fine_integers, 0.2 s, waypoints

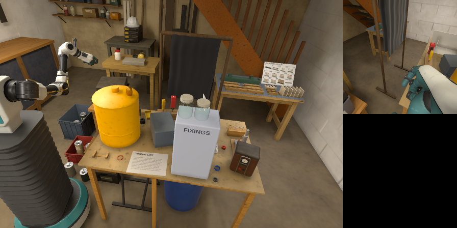R 611 -360 443, 55 -3 -84, -5 -100 0, 36, tips 15 12 112, 15 82 114, 6 44 74, -10 40 66, -21 39 60. Base. Camera -968 -877 1038, 81 -9 -57, -7 -100 5
61094,-35998,44257,29964,-823,8929,3595,1498,1195,11219,1520,8187,11383,584,4392,7433,-984,4024,6576,-2140,3881,5951,0,0,0

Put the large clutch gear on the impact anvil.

59961,-38467,39299,29975,-852,8886,3619,1524,1167,11207,1514,8200,11372,583,4391,7423,-988,4017,6579,-2118,3884,5956,10,1,-2
